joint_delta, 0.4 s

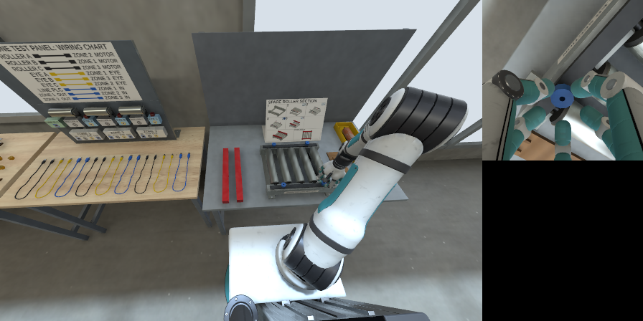R joints 39 32 115 0 32 -25, 425 -301 124, 0 0 -100, 97 -26 0, 38, tips 0 -27 147, 26 -8 146, 16 22 147, -15 22 147, -26 -8 147. Torso joints 768. Base. Camera 16 181 886, 60 -3 -80, -6 -100 0

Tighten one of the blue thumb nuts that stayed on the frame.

R500531493500476500499t500500500i500500500m500500500r500500500l499501500 B500500500
